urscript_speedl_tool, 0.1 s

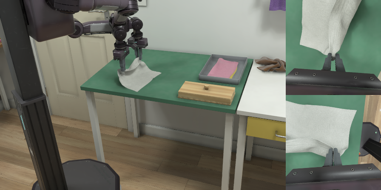R -166 777 1705, 0 100 0, -37 0 -93, 3. L -79 777 1852, 0 100 0, -92 0 40, 11. Base. Camera 862, -3 49 87, 100 7 0

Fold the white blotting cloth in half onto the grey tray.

speedl(in_tool([-0.001, -0.001, -0.074, 0.00, 0.00, 0.00]), a=5) # right
rq_move(255) # right
speedl(in_tool([-0.005, 0.012, -0.071, 0.00, 0.00, 0.00]), a=5) # left
rq_move(243) # left
set_base([0.000, 0.000, 0.00])
